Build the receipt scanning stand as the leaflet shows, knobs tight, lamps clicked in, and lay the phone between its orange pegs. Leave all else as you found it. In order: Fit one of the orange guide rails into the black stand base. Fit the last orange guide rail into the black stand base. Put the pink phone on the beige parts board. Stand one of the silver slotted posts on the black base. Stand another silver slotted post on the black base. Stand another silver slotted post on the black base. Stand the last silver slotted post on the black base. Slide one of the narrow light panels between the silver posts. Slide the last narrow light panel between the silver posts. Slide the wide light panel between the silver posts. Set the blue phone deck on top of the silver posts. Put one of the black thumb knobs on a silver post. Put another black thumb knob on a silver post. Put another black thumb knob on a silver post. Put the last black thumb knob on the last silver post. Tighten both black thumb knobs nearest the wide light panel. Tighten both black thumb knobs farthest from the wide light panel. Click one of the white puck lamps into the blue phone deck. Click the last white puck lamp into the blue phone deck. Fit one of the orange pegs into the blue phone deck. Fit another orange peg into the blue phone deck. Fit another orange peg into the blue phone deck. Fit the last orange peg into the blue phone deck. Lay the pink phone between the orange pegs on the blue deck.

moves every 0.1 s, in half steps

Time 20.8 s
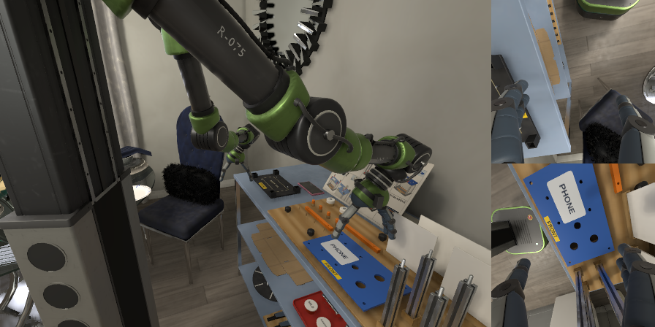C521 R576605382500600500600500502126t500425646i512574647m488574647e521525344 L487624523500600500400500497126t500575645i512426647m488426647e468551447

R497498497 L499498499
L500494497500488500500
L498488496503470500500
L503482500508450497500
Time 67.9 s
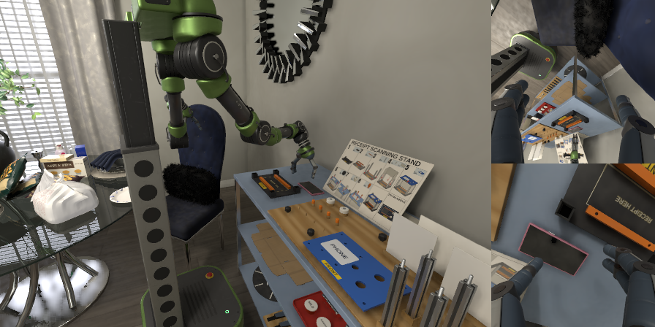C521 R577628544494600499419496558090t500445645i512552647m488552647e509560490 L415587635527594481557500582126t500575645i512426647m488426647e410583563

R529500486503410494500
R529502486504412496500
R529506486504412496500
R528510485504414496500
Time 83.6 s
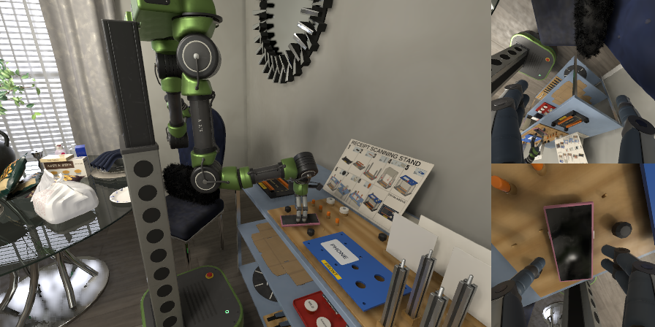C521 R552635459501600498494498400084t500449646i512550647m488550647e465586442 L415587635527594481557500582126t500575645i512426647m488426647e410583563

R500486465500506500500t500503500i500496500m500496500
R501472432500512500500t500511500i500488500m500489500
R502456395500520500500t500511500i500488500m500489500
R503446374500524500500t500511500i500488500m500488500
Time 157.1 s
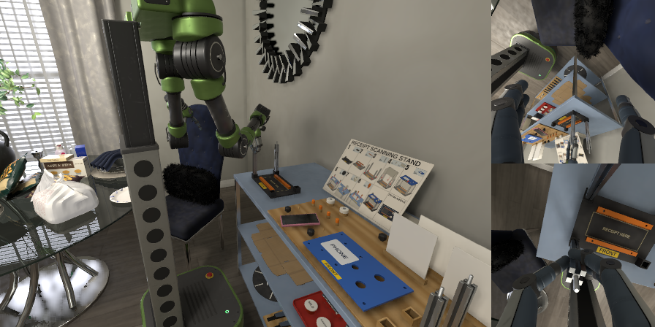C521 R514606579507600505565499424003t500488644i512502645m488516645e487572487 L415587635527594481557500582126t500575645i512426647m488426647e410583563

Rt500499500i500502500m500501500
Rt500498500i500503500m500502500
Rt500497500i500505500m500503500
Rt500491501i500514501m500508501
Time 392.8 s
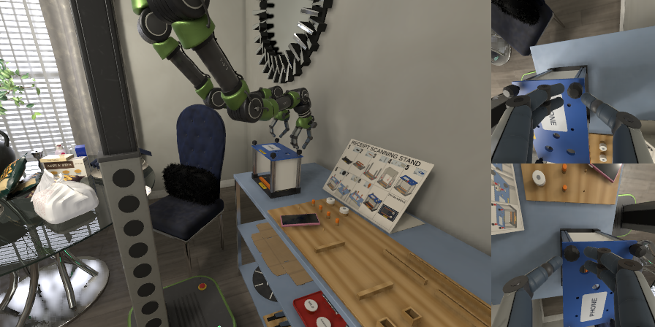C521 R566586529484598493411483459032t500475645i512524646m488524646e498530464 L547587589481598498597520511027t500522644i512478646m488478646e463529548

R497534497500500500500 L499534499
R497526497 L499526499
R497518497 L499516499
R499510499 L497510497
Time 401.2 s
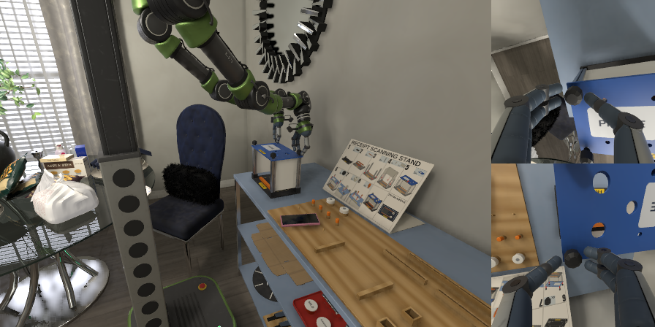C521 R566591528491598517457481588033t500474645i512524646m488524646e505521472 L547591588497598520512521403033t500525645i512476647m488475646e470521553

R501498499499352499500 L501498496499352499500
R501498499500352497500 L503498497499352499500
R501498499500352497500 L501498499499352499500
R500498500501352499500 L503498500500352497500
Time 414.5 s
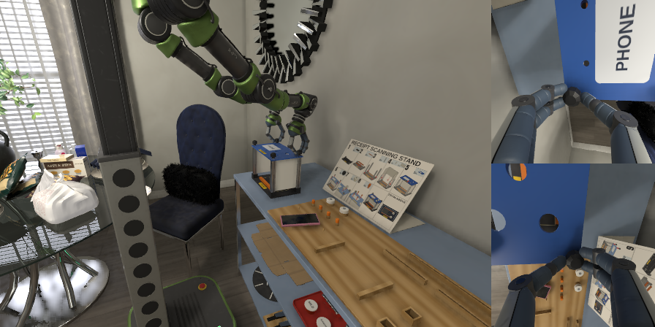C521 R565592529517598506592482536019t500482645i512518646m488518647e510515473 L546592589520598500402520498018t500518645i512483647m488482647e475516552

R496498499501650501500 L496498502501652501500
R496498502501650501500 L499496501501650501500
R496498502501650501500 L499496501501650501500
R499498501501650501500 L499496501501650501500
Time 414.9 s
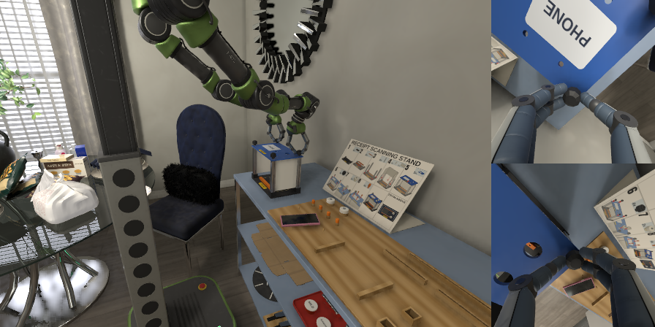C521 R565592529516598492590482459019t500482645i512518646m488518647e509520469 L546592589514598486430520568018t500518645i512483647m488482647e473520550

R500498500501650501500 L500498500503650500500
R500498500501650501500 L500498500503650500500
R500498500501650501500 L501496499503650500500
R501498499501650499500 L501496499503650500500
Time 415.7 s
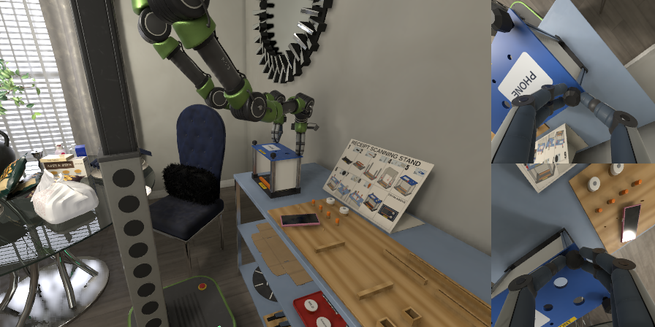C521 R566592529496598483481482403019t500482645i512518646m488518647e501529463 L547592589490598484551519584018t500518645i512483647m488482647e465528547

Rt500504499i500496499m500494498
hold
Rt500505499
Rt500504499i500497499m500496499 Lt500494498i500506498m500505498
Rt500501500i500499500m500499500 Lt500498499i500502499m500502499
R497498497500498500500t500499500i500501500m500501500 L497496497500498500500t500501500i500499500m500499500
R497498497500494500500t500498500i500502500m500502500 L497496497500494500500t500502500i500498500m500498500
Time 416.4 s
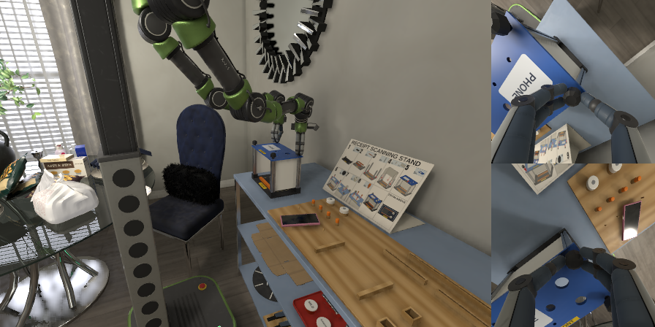C521 R566592529496598483479483404021t500480646i512518647m488519647e501530462 L547592589490598485553518583020t500519645i512482647m488482646e464529546

R497496497500482500500t500497500i500504500m500503500 L497496497500482500500t500503500i500497500m500497500
R497494497500446500500t500496500i500505500m500504500 L496494499499446501500t500504500i500496500m500496500
R494492497500408500500t500496500i500505500m500504500 L493492499499408501500t500504500i500494500m500495500
R494492497500376500500i500503500 L493492499500376500500t500503500i500496500m500497500
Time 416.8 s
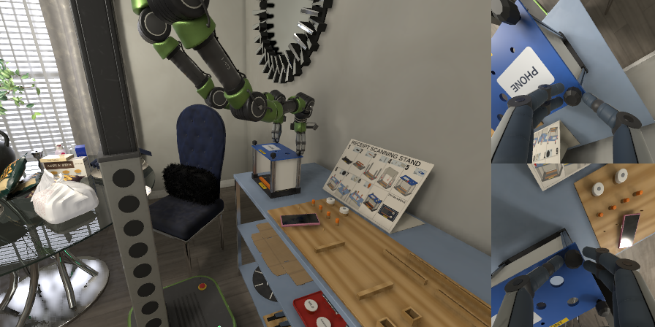C521 R566591529500598482500482402030t500476646i512523647m488523647e502529463 L547592589493598482534520592029t500523645i512478647m488477647e465528547

R493494496501360501500 L493494499501360499500t500502500
R494496497501354501500 L493496499503354500500
R494496497503352503500 L493496499501352501500
R493496496503352503500 L493496499501352501500
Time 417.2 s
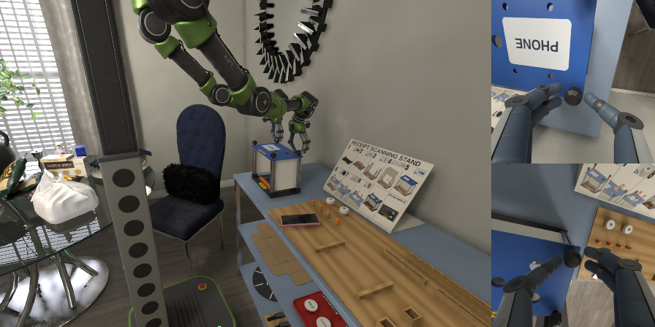C521 R565591529513598487567482428032t500475646i512524647m488524647e506525466 L546591589508598482462520590032t500525645i512476647m488476647e469524547

R494498495501352501500 L493496496501352501500
R494498495501352501500 L493496496501352501500
R494498495500352503500 L494496495500352500500
R496496493500354503500 L494498495499350501500
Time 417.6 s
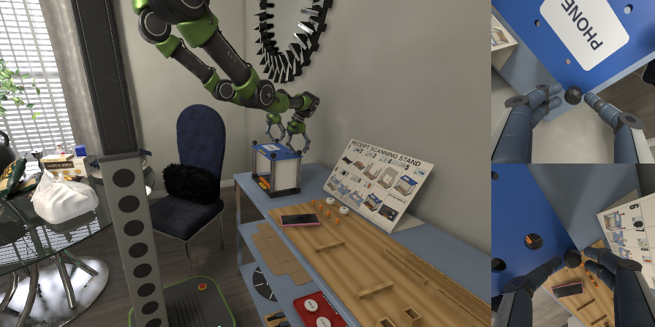C521 R565591529518598500598482497032t500475646i512524647m488524647e509519470 L546591588519598493409520537033t500525645i512476647m488476647e473519550

R496496493499354501500 L496498493499350501500
R497496492499354501500 L496496493499352501500
R498496493499352501500 L496496493499352501500
R498496493499352501500 L496496493499352501500
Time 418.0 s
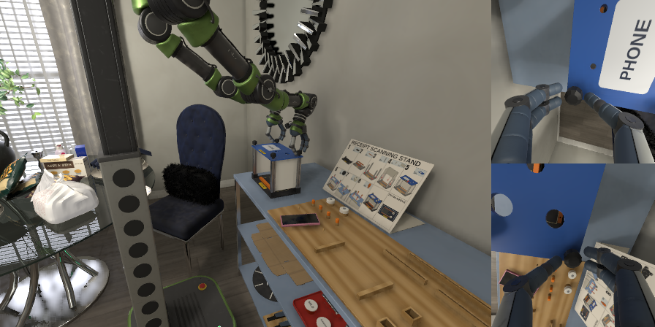C521 R566591528513598513572482567032t500475646i512524647m488524647e510515473 L546591588518598508410520461033t500525645i512476647m488476647e475516553

R500496494499352501500 L497496494499352501500
R500498494499352499500 L498496493499352501500
R500498494499352499500 L500498494499350499500
R500498494499352499500 L500498494499350499500
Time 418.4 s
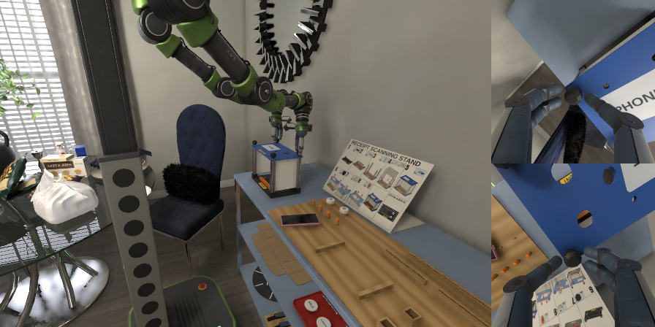C521 R566591528500598518503482598032t500475646i512524647m488524647e507518473 L547591588507598519464520409033t500525645i512476647m488476647e473518554

R501496496499352499500 L501496496499350499500
R500498497499352499500 L501496496499352499500
R501498499499352499500 L503496497499352499500
R501498499500352497500 L503498497499352499500
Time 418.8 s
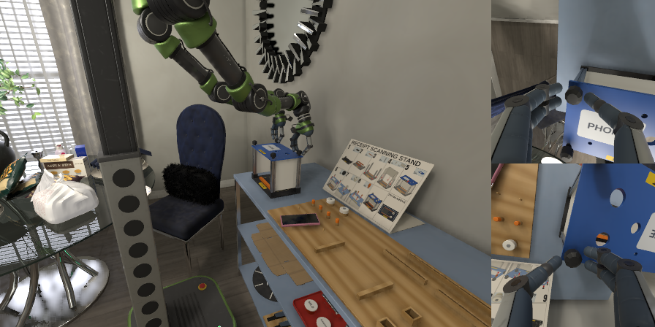C521 R566591529487598513433482572032t500475646i512524647m488524647e502524470 L547591588491598519540520411033t500525645i512476647m488476647e468523553

R501498499500352497500 L501498499499352499500
R500498500501352499500 L501498499500352497500
R501500501501356499500 L500500500500356497500
R501502501501374499500 L503502500501374496500
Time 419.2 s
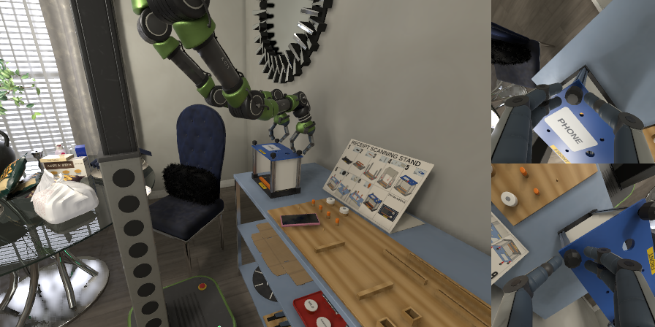C521 R566591529481598500402481503032t500475646i512524647m488524647e499529466 L547591588481598507592520465033t500525645i512476647m488476647e464527550

R501504501503400497500 L500504500500398497500
R501504499503436497500 L501504499501434499500
R500502497501466499500 L499502499501464499500
hold
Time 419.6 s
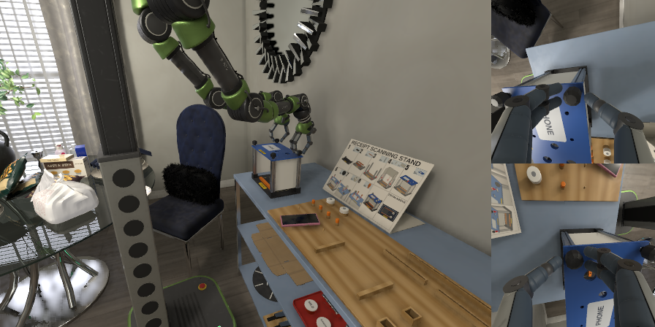C521 R566592529484598493410482460032t500475646i512524647m488524647e499530464 L547592589481598498598519509033t500525645i512476647m488476647e463529548

hold
hold
hold
Rt500505500i500495500m500495500 Lt500496500i500505499m500504500
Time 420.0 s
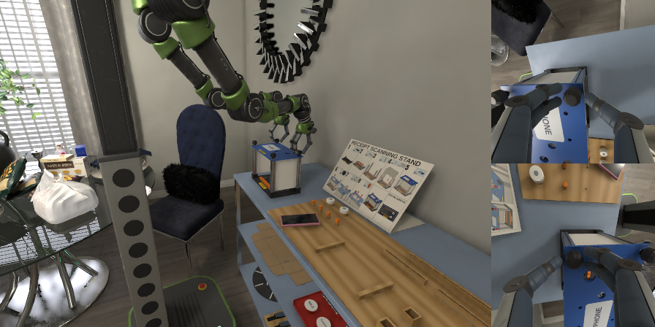C521 R566592529484598493411482459032t500475646i512524647m488524647e499530464 L547592589481598498598519511032t500525645i512476647m488476647e463529548

Li500506499m500505500
Rt500505500i500495500m500495500 Lt500496500i500506500m500505500
Rt500505500i500495500m500495500 Lt500496500i500505500m500505500
Rt500505500i500495500m500495500 Lt500496500i500505500m500505500
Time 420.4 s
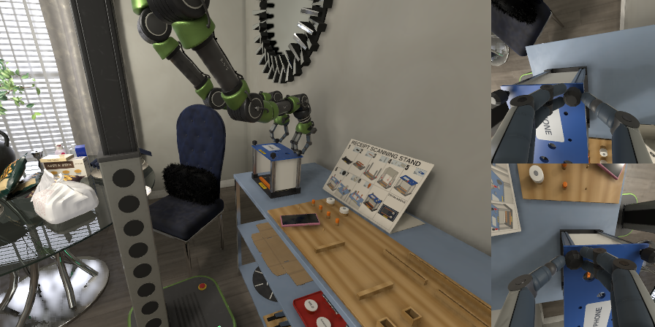C521 R566592529484598493411482459020t500481646i512518647m488519647e499530464 L547592589481598498598519511021t500520645i512483647m488482647e463529548

Rt500500499i500495500m500499500 Lt500496500i500505500m500505500
Rt500503499i500498499m500497499 Lt500498499i500501499m500502499
Rt500507497i500496498m500495498 Lt500495498i500503498m500504498
Rt500511496i500495497m500493497 Lt500492497i500506498m500506498
Ri500494498 Lt500492497i500506498m500507498
Rt500509497m500493498 Lt500492497i500506498
Li500506498
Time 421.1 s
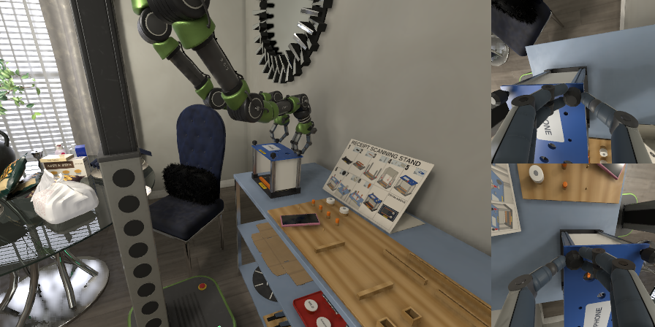C521 R566592529484598493411482459018t500482645i512517646m488518647e499530464 L547592589481598498598519511018t500518645i512484646m488483647e463529548

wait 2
R497498497500520500500 L498498496500522500500
R498498496500546500500 L498498496500548500500
R497498494500584500500 L497498494500586500500
R498498493500614500500 L496498493500614500500
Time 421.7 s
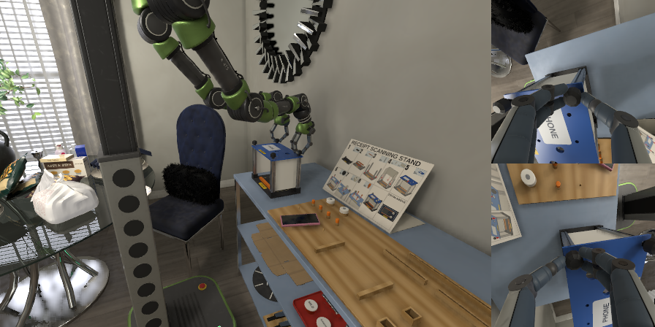C521 R566592529482598496405482476018t500482645i512517646m488518647e499530464 L547592588481598502598519492018t500518645i512484646m488483647e463529549

R498498493499636499500 L496498493500636500500
R498498493499644499500 L496496493500646500500
R498498493499648499500 L496498493499650499500
R497498494499650499500 L496498493497650500500
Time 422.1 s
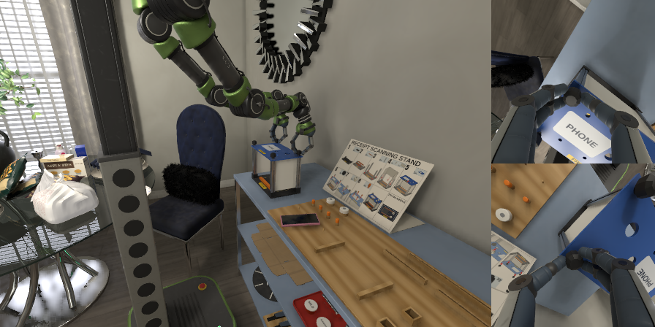C521 R566592528483598509413481546018t500482645i512517646m488518647e501526468 L547592588487598515567520428018t500518645i512484646m488483647e466526551

R496498493499650499500 L496496493497650500500
R496498493497650500500 L494498495499650501500
R494498495497648500500 L493496496499650501500
R494498495497648500500 L493496496499650501500
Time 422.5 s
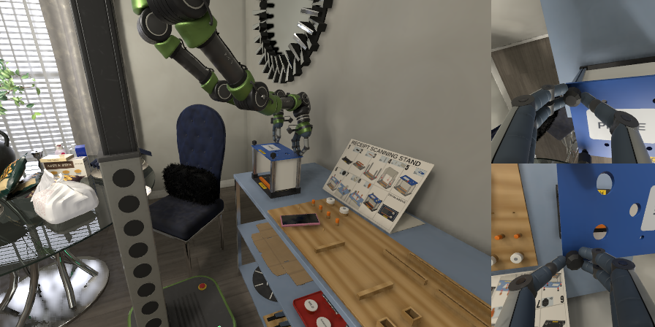C521 R566592528495598518472481594018t500482645i512517646m488518647e505521472 L546592588501598520495520402018t500518645i512484646m488483647e471520553

R494498495497648500500 L493498499499650501500
R493496496499650501500 L493498499499650501500
R493498496499650501500 L493498499499650501500
R494498497499650501500 L493496499500650503500
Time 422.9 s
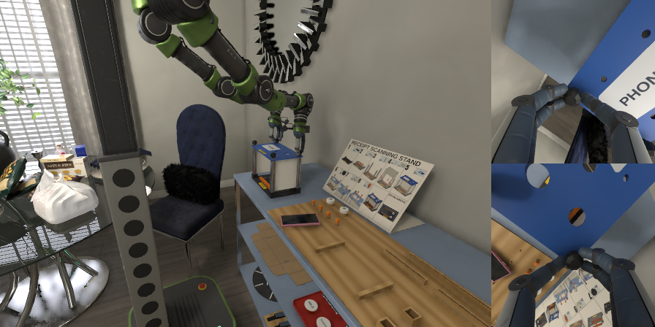C521 R565592529509598516548481586018t500482645i512517646m488518647e509516474 L546592588515598513426520435018t500518645i512484646m488483647e474516554

R494498497499650501500 L494496500500650503500
R496496499500650503500 L494496500500650503500
R496498499500650503500 L496498502500650503500
R496498499500650503500t500508498i500494498m500492497 L496498502501650501500
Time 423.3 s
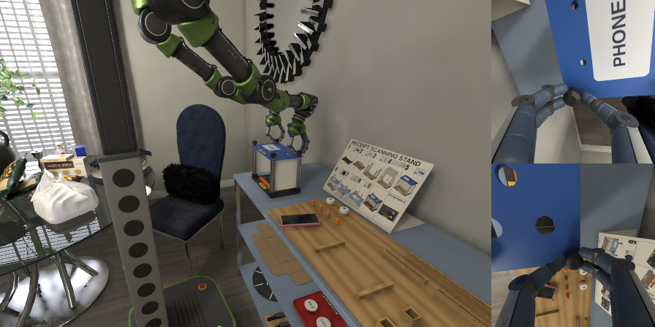C521 R565592529518598505595482526018t500482645i512517646m488518647e510516472 L546592589520598498402520507018t500518645i512484646m488483647e475517552

R496498502500648503500 L499498501501650501500
R496498502501650501500 L499496501501652501500
R499498501501650501500 L499496501501652501500
R499498501501650501500 L500498500503652500500
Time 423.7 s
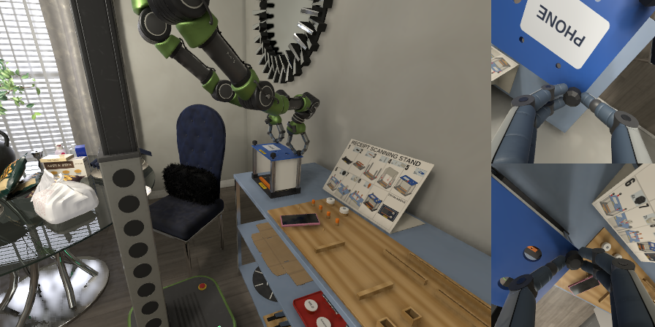C521 R565592529515598491585482451018t500482645i512517646m488518647e508522468 L546592589513598484437520575018t500518645i512484646m488483647e472521549

R500498500500650500500 L500498500503650500500
R500498500500650500500 L503498500503650500500
R500498500501648499500 L501496499503650500500t500493498m500508497
R500498500501642499500 L501498499503642500500
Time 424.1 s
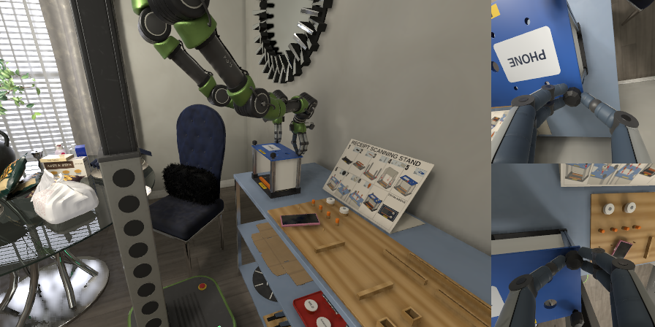C521 R566592529504598482525482405018t500482645i512517646m488518647e504527464 L547592589497598480510520597018t500518645i512484646m488483647e467526547

R500498500503604497500 L500496500503606497500
R500498500501562499500
R499498499
hold
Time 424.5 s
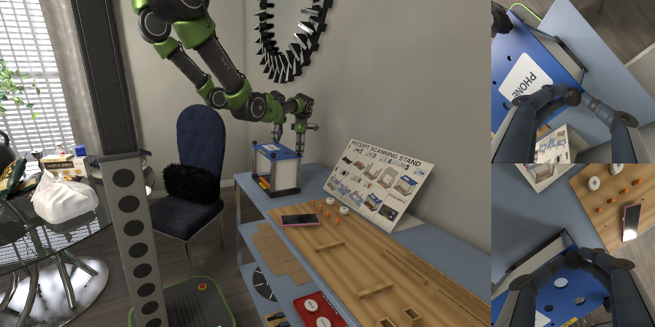C521 R566592529496598483480482404018t500482645i512517646m488518647e501529463 L547592589490598484552519583018t500519645i512484646m488483646e464529547

L499498499
hold
Rt500506498i500495498m500494498 Lt500494498i500505498m500505498
Rt500502499i500498499m500498499 Lt500498500i500502500m500502500
R497498497500498500500t500499500i500501500m500501500 L497496497500498500500t500501500i500499500m500499500
R497496497500494500500t500498500i500502500m500502500 L497496497500494500500t500502500i500498500m500498500
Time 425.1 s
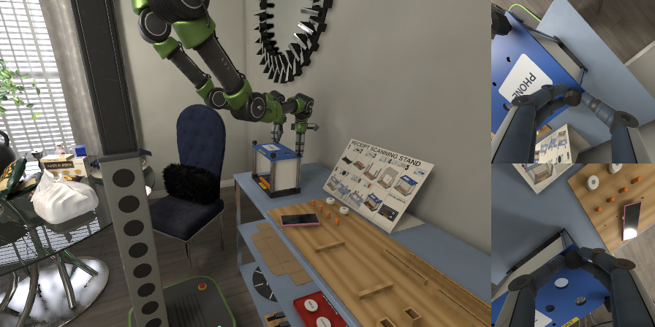C521 R566592529496598483480482404020t500481645i512517646m488519647e501530463 L547592589490598484553519583020t500520645i512483647m488482647e464529547

R497496497500482500500t500497500i500503500m500503500 L497496497500482500500t500503500i500497500m500497500
R497494497500446500500t500496500i500504500m500504500 L496494499500446500500t500504500i500496500m500496500
R494492497500408500500t500495500i500506500m500504500 L493492499500408500500t500504500i500494500m500495500
R494492497500376500500m500503500 L493492499500376500500
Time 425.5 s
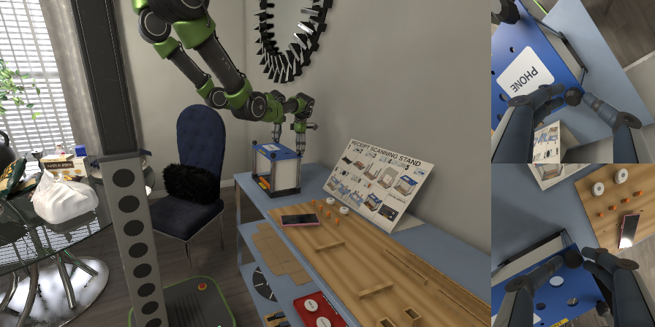C521 R566592529498598482494482402027t500477646i512521646m488522647e502529463 L547592589492598483540519589027t500523645i512480647m488479647e465528547

R493494496501360501500t500498500 L493494499500360500500
R494496497501354501500i500501500 L494496500501354501500
R494498497503352503500 L493496499501352501500
R494496497503352503500 L494496497501352501500
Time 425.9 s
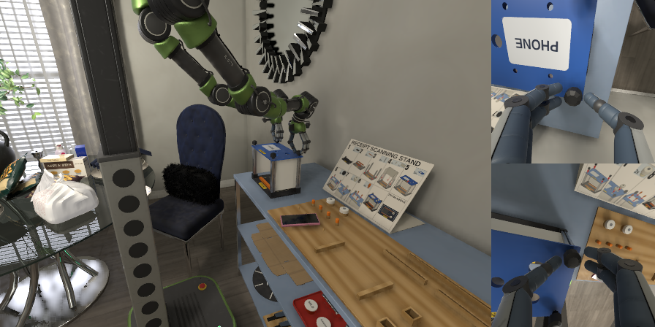C521 R565591529513598486568481429033t500474646i512525646m488524647e506524466 L546591589508598482462520590032t500525645i512476647m488476647e469524548

R494498495503352503500 L493496496501350501500
R494496495501354501500 L493496496501350501500
R496496493500354503500 L493496496500352503500
R496496493499354501500 L494496495499352501500
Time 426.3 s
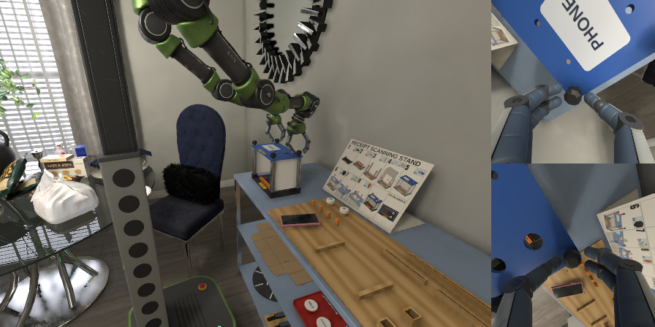C521 R565591529518598500598482497033t500474646i512525646m488524647e509519470 L546591588519598493409520536032t500525645i512476647m488476647e473519550

R496496493499352501500 L496496493499352501500
R496498493499352501500 L496498493499352501500
R496498493499352501500 L496496493499352501500
R498496493499352501500 L496496493499352501500
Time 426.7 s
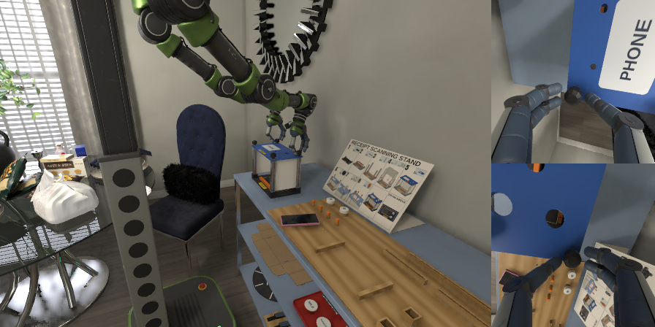C521 R566591529513598513571482568033t500474646i512525646m488524647e510515473 L546591588518598508410520461032t500525645i512476647m488476647e475516553

R498496493499352501500 L498496493499352501500
R500496494499352501500 L498496493500350500500
R500498494499352499500 L500498494500350500500
R501498496499352499500 L500498494499350499500
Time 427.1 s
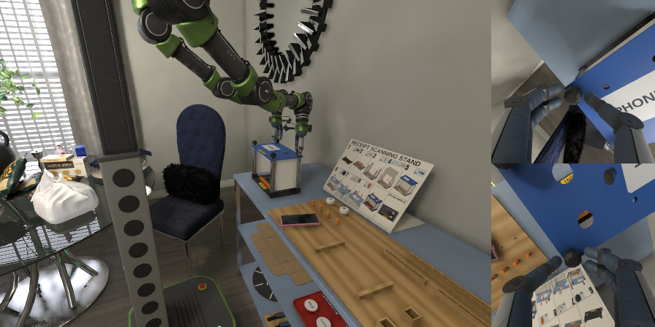C521 R566591529500598518503482598033t500474646i512525646m488524647e507518474 L547591588507598519465520409032t500525645i512476647m488476647e473518554

R501498496499352499500 L501496496499352499500
R503498497499352499500 L501498496499352499500
R501498499499352499500 L501496496499352499500
R501498499500352497500 L501498499499352499500
